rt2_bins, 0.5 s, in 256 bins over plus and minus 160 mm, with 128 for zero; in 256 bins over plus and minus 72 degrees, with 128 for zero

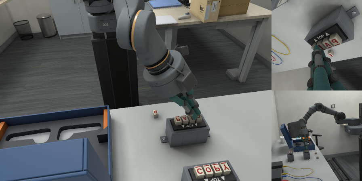R 647 211 100, 0 52 -85, 0 -85 -52, 2. Camera 1015 14 490, -79 7 -61, 13 99 -5

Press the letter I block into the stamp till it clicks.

0 128 137 145 128 128 128 255
